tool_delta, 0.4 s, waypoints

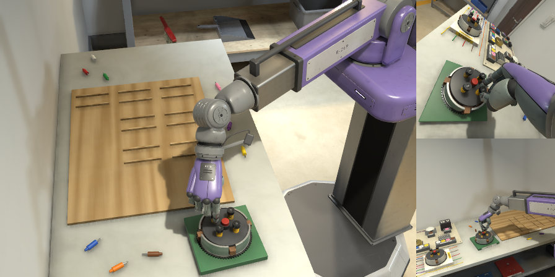R 12 902 752, 0 100 0, -12 0 -99, 0, tips 14 41 120, 24 64 123, 5 42 117, -8 28 68, -17 30 59. Base. Camera 1847, 0 67 74, 100 0 0

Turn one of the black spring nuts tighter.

R500501500500499515500t509537476i495470488m499490493r500500496l501501498 B500500500
